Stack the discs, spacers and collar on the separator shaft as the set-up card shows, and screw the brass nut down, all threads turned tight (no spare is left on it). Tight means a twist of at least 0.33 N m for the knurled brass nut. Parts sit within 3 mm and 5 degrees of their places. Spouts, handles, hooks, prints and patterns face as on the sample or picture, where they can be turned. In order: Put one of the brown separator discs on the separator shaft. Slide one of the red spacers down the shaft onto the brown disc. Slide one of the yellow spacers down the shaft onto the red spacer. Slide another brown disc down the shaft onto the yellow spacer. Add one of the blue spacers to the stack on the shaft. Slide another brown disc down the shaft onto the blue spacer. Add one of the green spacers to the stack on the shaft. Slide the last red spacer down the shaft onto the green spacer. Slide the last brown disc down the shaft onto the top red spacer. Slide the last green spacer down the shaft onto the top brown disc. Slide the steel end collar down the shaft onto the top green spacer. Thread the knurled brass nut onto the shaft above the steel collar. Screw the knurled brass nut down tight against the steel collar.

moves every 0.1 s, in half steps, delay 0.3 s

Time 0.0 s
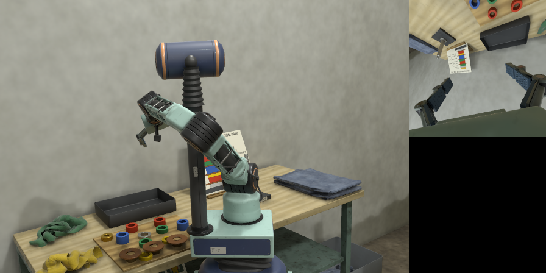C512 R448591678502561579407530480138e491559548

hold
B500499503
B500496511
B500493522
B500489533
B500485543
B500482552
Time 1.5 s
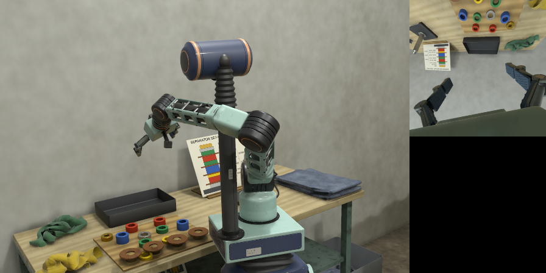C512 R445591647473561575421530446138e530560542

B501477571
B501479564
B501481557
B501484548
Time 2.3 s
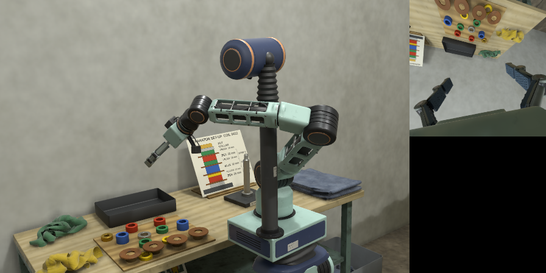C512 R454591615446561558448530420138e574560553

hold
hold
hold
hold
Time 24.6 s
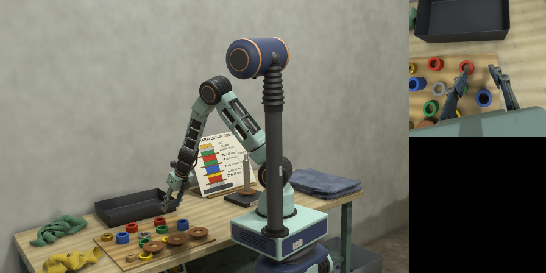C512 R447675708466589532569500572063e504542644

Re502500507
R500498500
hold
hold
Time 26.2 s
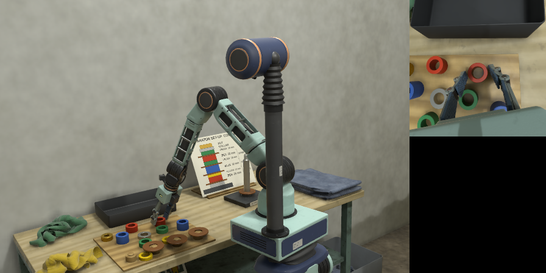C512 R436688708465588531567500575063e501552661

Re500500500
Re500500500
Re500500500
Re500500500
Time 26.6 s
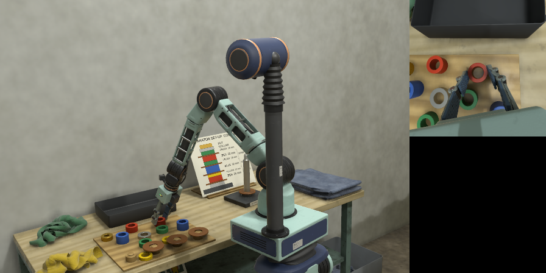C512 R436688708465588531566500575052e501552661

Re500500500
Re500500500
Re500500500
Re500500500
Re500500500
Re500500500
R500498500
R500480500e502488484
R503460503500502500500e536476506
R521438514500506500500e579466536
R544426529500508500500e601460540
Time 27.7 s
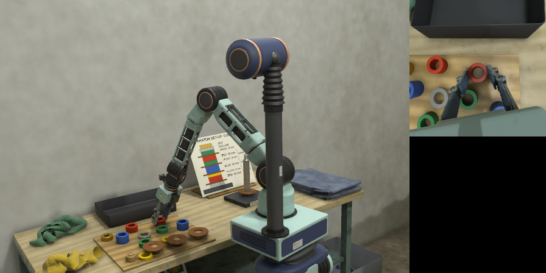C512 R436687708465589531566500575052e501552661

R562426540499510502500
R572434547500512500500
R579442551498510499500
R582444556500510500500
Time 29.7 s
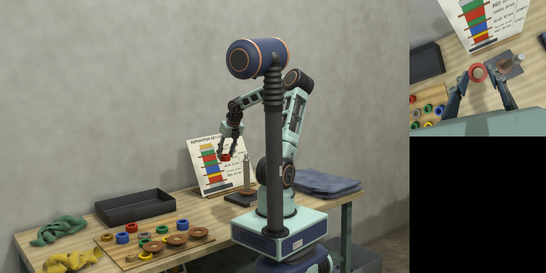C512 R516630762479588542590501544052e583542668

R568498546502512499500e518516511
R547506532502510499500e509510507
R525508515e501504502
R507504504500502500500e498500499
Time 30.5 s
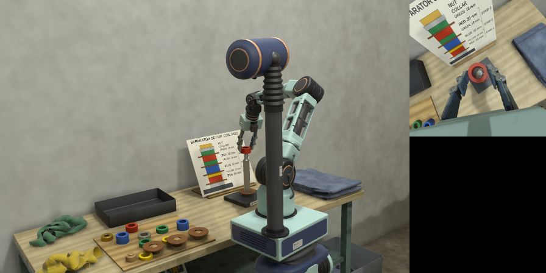C512 R540628778485588544595500532052e593551672

R503532503
R502532501
R501532498
R499532498
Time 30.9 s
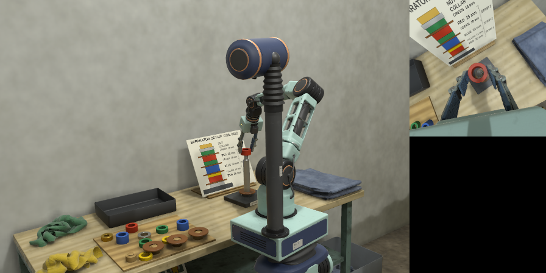C512 R540631779485588545595500531052e593551672

R498542499
R500552500
R500564500
R499570502
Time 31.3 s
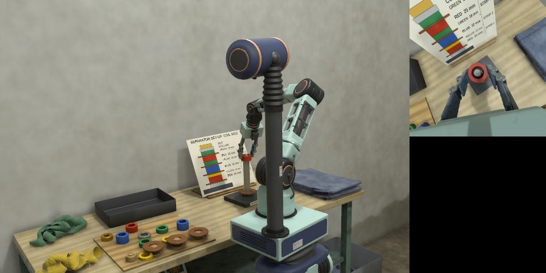C512 R540638778485588544595500532052e594553674

R499576502
R499576502
R500576500
R500576500e490524528
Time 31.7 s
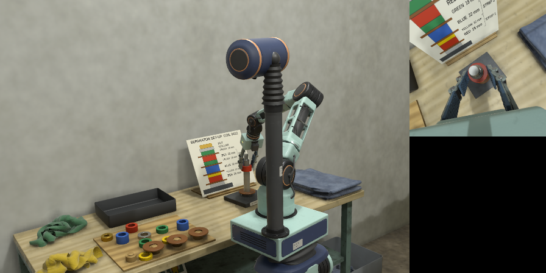C512 R540653778485588545595500531052e594557678

R500574500e486524529
R500564500e487522525
R500544500498500499500e493518519
R500526500e494512513
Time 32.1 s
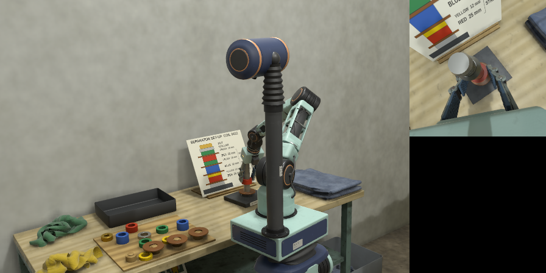C512 R540670778485588545595500531052e593562684

R500512500
hold
hold
R499502502500500500500
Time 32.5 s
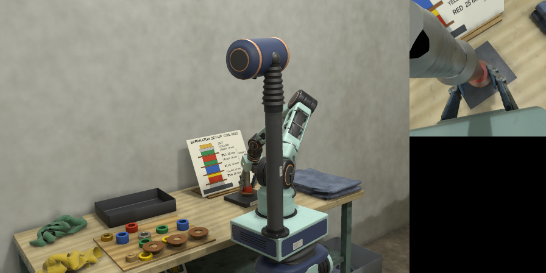C512 R540678778485588545595500532052e591565688

hold
hold
hold
R500500500
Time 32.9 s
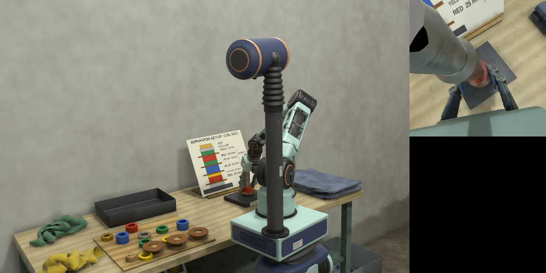C512 R540678778485588545595500532052e590565688

hold
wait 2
R500502500500500500513
R500504500
R500506500498500499500
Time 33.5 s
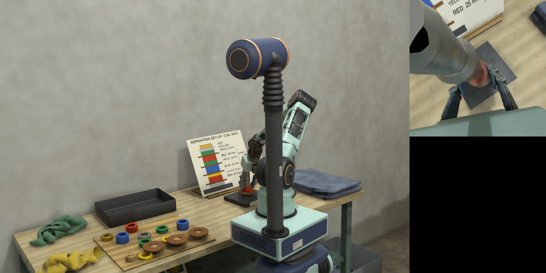C512 R540678778485588545595500532052e590565687

hold
hold
hold
R499496496
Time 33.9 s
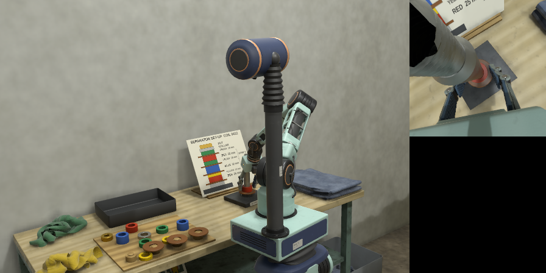C512 R540679778485588544595500532065e590565688

R500478484500498500500
R501464465498496499500
R498464433498492499500
R486474409498490499500
R469486400498490499500
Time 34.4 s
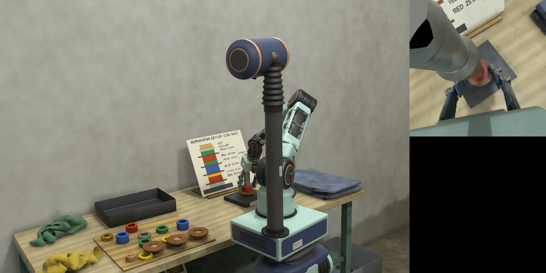C512 R540677777485588544595500532065e591564686

R454494404496488499500
R442500409496488499500
R434500416496490501500
R427502420496490501500
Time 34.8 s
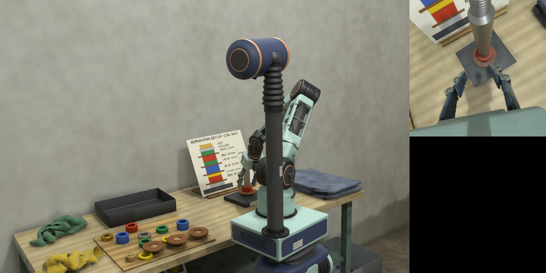C512 R537671759483589543592500538065e590552676

R424502423498490499500
R424504423498490499500
R424504423498490499500
R424506423498490499500
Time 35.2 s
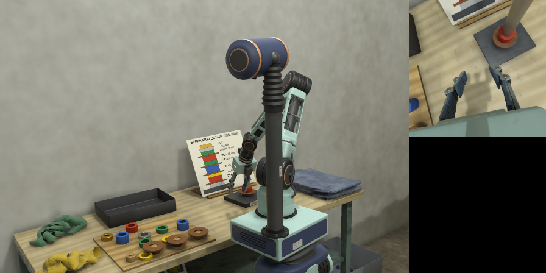C512 R524670741480590539589500545065e580543670

R424506423498488499497e469498506
R426506424498488499500e474504512
R427508424498490501500e471506517
R426508424498490501500e466508520
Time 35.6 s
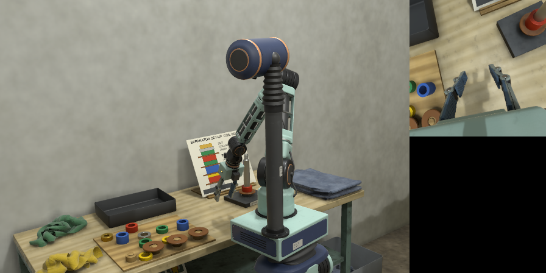C512 R507671723478590537585500552065e567538668

R426508424498490499500e460512524
R427508424500490500500e453514527
R426510424499488502500e449518527
R426510422499488502500e443520526
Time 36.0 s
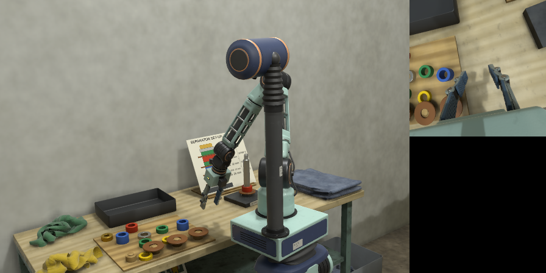C512 R491672706475590535581500559062e561539671

R428510422500490500500e435524526
R428510422500490500500e430526522
R430512423499488502500e427528517
R430514423499488502500e421532516
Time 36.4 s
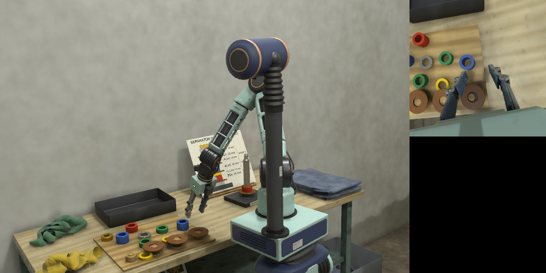C512 R475674689472590533576500565062e549543677

R435518428499488502500e422536512
R448524446499490502500e437536512
R467524468499492502500e456532511
R483514487
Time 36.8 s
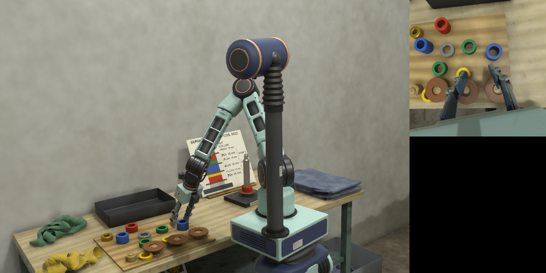C512 R460677672470590531571500571062e532549681

R497504497500498500500
hold
hold
R496520505
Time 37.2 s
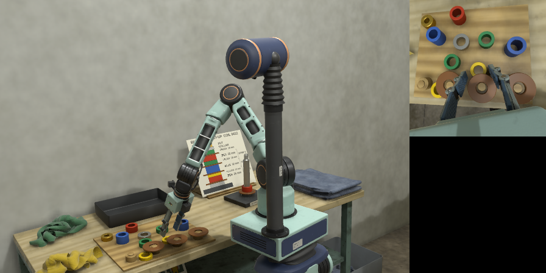C512 R451681663467590529567500574062e521555683

R493540509
R492540508
R494526507
R499512502
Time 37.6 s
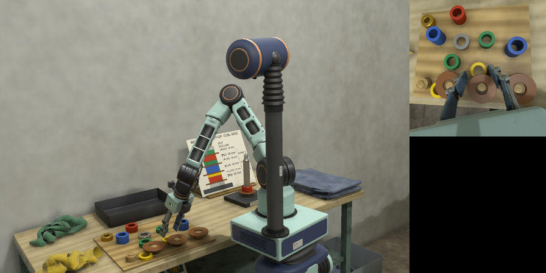C512 R451683664467590529566500575062e520557683

R500504500
hold
R500500500500500500480
hold
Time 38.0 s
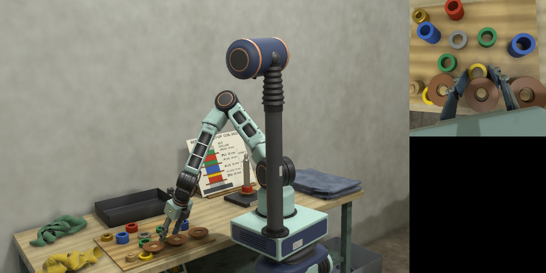C512 R450689665467590529566500575062e517562686

hold
hold
hold
hold
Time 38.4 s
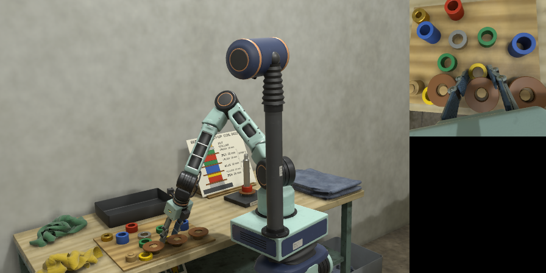C512 R450689665467590529566500575052e517562686

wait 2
R490496508e505504505
R481494516e505502504
R481490518
R483484516
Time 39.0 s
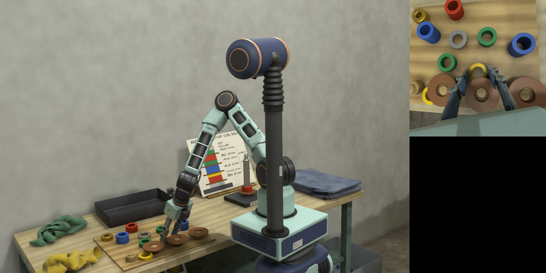C512 R450689665467590529566500575052e517562686

R489470511
R499456510500502500500
R518440524500506500500e551450479
R534432542500508500500e573442474
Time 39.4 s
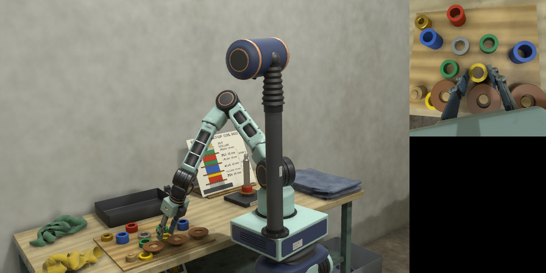C512 R446687668467590529566500575052e518561686

R549436557500508500500e585440469
R557442565500510500500e588446466
R563450571500510500500e585454463
R563454573500510500500e579462462
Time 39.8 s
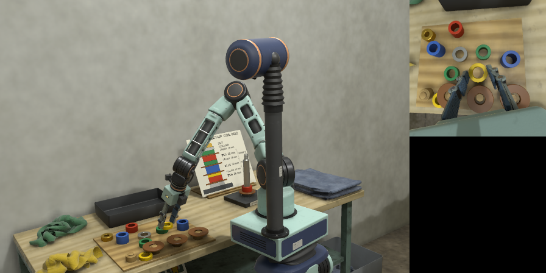C512 R449675674468590530569500572052e528551681

R563456573500510500500e575468462
R565458574501510498500e570476463
R565460574502510499500e567484469
R565460574502510501500
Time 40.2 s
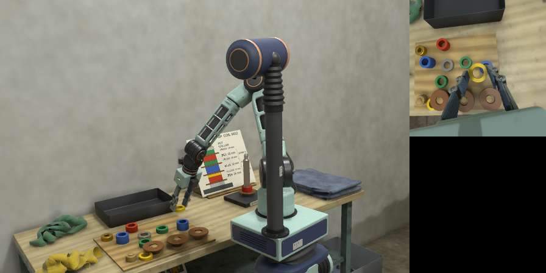C512 R462663689470590532574501567052e547540673

R564460576500510500500
R566462576500510500500
R566464576500510500500
R566466576501510498500
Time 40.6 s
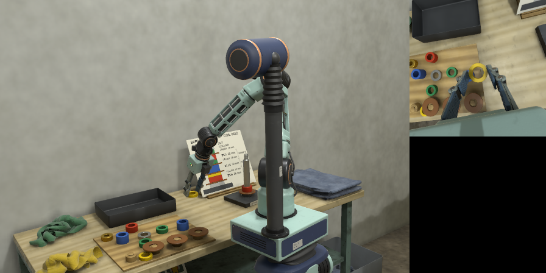C512 R476654705472590534579500562052e563537666

R566466576502510499500
R566466576502510499500
R566466576500510500500
R566466576500510500500
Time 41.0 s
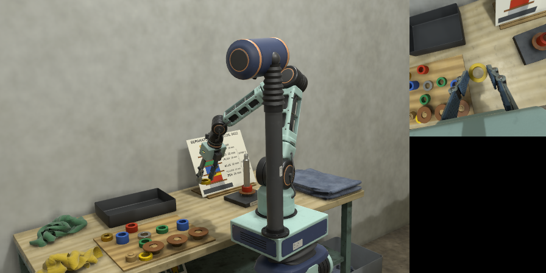C512 R491646722475590536583501556052e578540666

R566468576502510501500
R566468576502510499500
R568468579502512499500e519516507
R568472579500512500500e516516511
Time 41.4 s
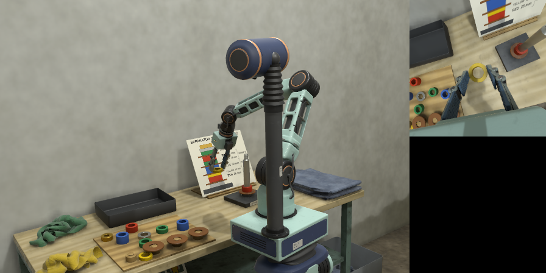C512 R505638739478590537587501550052e589545666

R568476577500510500500
R570478577502510499500
R570484577502512499500
R567490574501512498500
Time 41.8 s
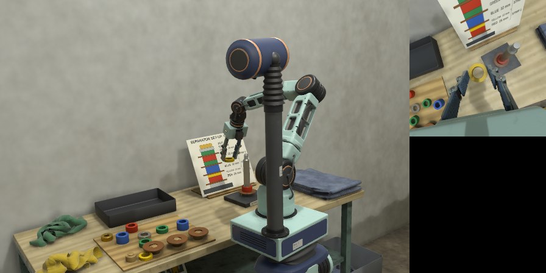C512 R520631756481590539590501543052e595550669

R553502558501510498500
R535508539502508499500
R518506519502506499500
hold
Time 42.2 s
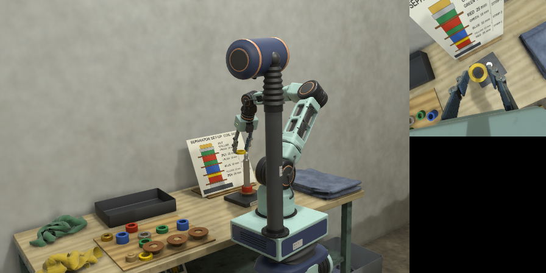C512 R535628773484590540593501536052e598556674

hold
hold
R502512499
R504526499
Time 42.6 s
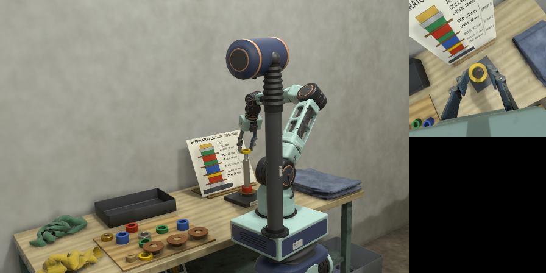C512 R540629779486590541595500532052e598558676

R502532499
R501532498
R500532500
R500534500
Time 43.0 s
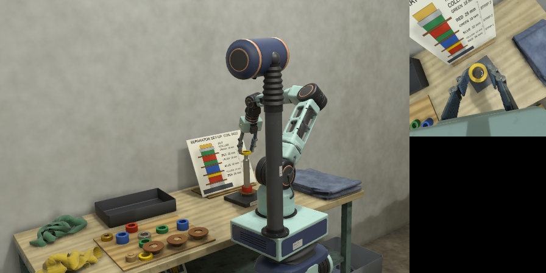C512 R540632779486590542595500531052e598559677

R498544499
R500558500
R500570500500500500500
R500574500
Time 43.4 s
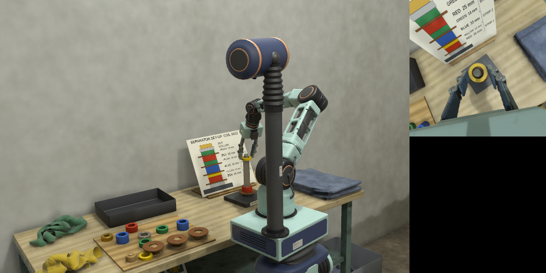C512 R540639778486590541595500532052e599560678

R500578500
R500578500
R498574499
R498566499
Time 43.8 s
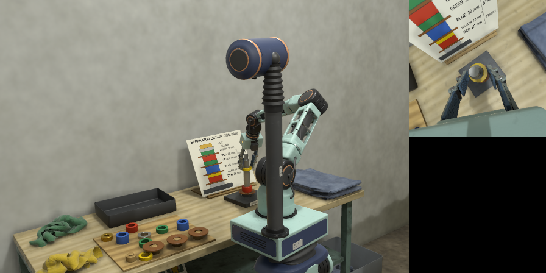C512 R540653778486590542595500532052e600565681

R500546500
R500528500
hold
R500506500
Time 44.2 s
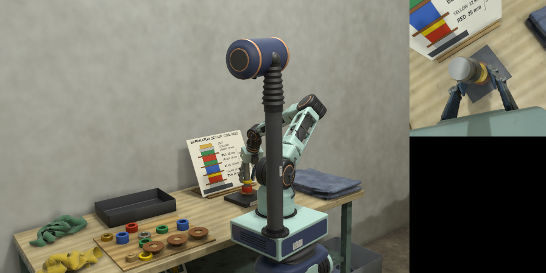C512 R540670778486590542595500532052e599571686

hold
hold
R500500500500500500500
hold
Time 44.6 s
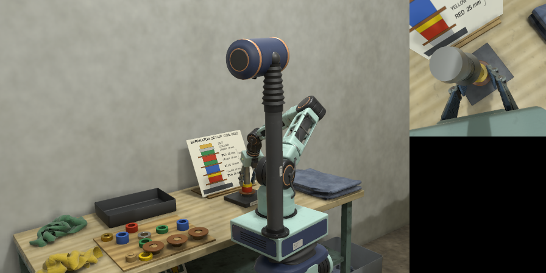C512 R540673778486590542595500532052e599572687

hold
hold
R499502502500500500513
R500504500498500499500
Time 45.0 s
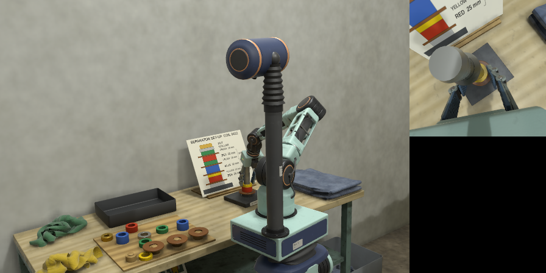C512 R540673778486590542595500532052e599572687

hold
R500500500
hold
hold
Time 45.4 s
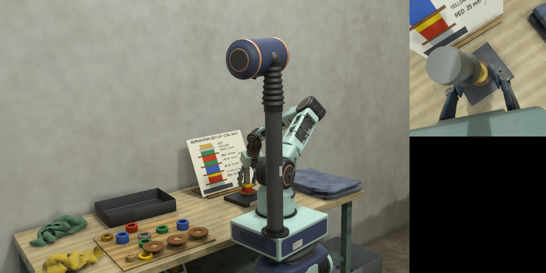C512 R540673778486590541595500532065e599572687

R500494494500498500530
R501476482500494500500
R497462460500488500500
R486464430500482500500
R475472410498478499500
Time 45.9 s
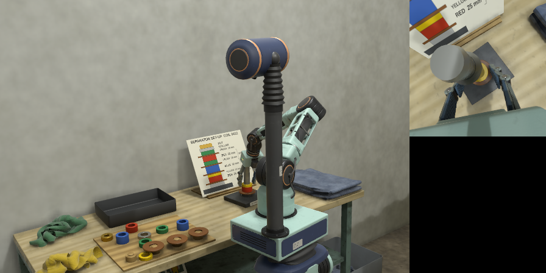C512 R540672777486590541594500533068e599572687

R464484403498476499500
R456492405498476501500
R446496410498476501500
R436498414498476499500
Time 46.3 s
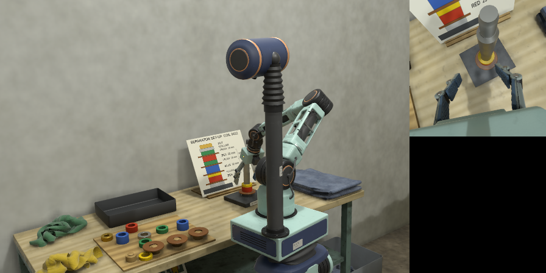C512 R536665761480590539589500546095e603564677

R432502417498476499500
R429504420498476501500
R426504422498478501500
R426504422498478499500
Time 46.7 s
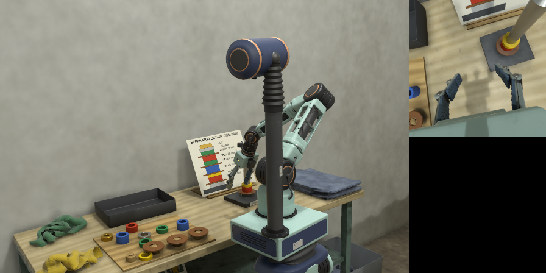C512 R525664742474590535580499561095e603558671

R426504424500476500500
R427506424500476500500e468492518
R427506424498478501500
R428508422498478501500
